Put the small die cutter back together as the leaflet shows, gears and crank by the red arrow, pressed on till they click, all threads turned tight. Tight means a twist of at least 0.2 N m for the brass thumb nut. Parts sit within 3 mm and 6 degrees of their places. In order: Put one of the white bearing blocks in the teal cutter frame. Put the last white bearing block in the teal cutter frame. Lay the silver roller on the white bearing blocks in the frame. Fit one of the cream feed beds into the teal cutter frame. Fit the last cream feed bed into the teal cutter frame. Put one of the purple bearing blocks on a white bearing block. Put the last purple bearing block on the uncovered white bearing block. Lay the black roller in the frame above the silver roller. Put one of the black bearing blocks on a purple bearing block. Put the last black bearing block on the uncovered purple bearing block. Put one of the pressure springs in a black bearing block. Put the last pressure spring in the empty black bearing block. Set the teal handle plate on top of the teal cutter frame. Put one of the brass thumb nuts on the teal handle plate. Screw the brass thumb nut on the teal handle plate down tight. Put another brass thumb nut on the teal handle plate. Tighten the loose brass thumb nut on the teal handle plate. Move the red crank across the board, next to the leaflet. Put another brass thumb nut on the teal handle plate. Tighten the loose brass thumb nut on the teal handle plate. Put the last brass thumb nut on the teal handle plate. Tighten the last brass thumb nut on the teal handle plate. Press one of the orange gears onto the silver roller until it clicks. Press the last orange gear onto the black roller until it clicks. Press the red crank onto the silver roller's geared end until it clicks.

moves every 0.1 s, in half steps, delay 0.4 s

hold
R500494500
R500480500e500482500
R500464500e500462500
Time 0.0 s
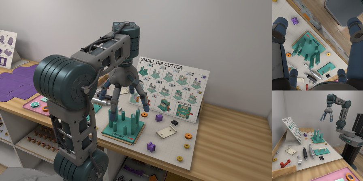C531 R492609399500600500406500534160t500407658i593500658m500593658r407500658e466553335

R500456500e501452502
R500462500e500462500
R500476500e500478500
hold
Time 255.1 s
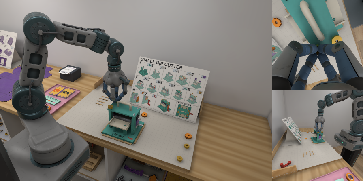C531 R479637447501600500402501520008t500487657i514500658m500514658r486500657e419547416

R499512498500626503500i499500500
R499512498500626503500
R499512498501628502500m500499500r498500501
R499512498501628502500t500498501
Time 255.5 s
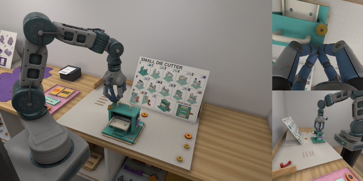C531 R479637447501600500455500589008t500487657i514500657m500514657r487500657e419547416

R499512498501626502500
R499512498501626502500t500497502
R499512498501626502500i499500500
R499512498501626502500
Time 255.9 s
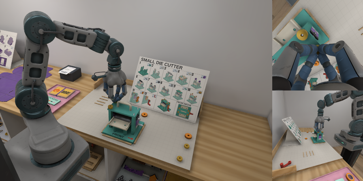C531 R479637447501600500541500591008t500487657i514500657m500514657r487500657e419546416

R499514498501626502500t500496502m500499500r497500501
R499514498501628502500i499500500r497500502
R499514498501628502500e500504497
R499514498500626500500t500495502r496500502e502506499
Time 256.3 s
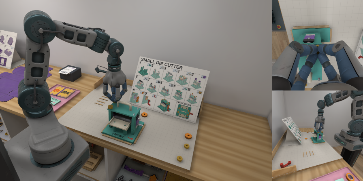C531 R479637447501600500597499525007t500488657i514500657m500514657r487500657e419546417

R497514500500626500500e503504500
R497514500500628500500
R497514500500628500500t500495503m500500501
R499514498500626500500i499500500
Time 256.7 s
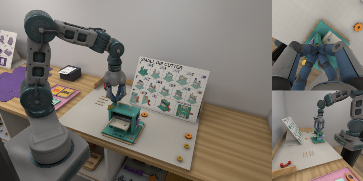C531 R479637447500600500580500440007t500487657i514500658m500514657r487500657e419546417

R500514500500618503500r495500503
R500514500500578503500i499500500
Rt500495502
Rm500501500
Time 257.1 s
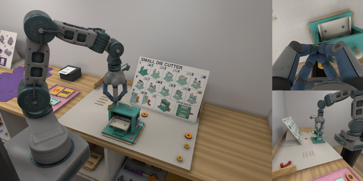C531 R479637447501600500503500400007t500487657i514500658m500513657r487500657e419546417

hold
Rr498500500
R498508501r499500500
R498500501t500494503m500502501
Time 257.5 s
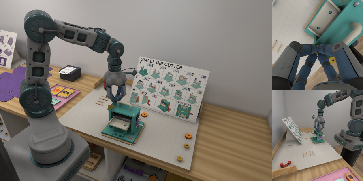C531 R479637447501600500450501413007t500487658i514500658m500513658r485500659e419545417

R498496501500476500500
R500496500500428500500m500501500r501500499
R499496498500392500500t500502499r502500499
R500500500498378501500t500504498i501500500
R500500500498376501500t500505498m500499500
R502500499500376500500e500506497
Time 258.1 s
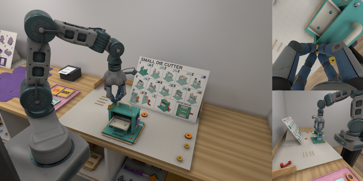C531 R479637447501600500455500411013t500482660i513500658m500514658r484500659e419545417

R502500499500376500500
R500500500500376500500
R501500502500376500500
R500500500500376500500
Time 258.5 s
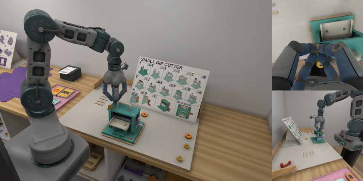C531 R479637447500600500535500406011t500485658i514500658m500514658r486500658e419545417

R499500498499376498500
R500502500499376498500
R501502502498376501500
R500500500498376501500
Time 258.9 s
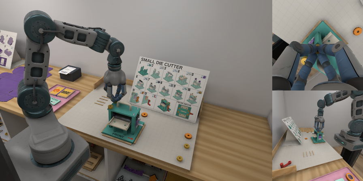C531 R479637447500600500595500469008t500486658i514500658m500514658r486500658e419546417

R500500500500376500500e499508496
R500500500500376500500
R500500500499376498500
R501500502499376498500
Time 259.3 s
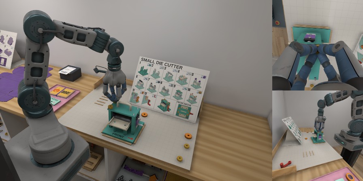C531 R479637447501600500583499555008t500486658i514500658m500514658r486500658e419546417

R500500500497376500500
R499500498498376501500
R500500500500376500500
R500500500500376500500
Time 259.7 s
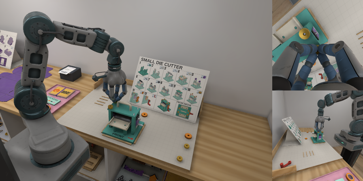C531 R479637447501600500509500600008t500486658i514500658m500514658r486500658e419547416

R500500500499376498500e499506496
R500500500499376498500
R499506498500404500500
R502514499500452500500
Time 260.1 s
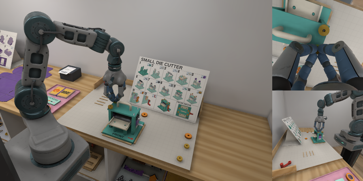C531 R479637447500600500428500569008t500486658i514500658m500514658r486500658e419547416

R501518502500512500500
R498514501500572500500t500499500
R500514500498612501500
R500514500500626503500t500498500
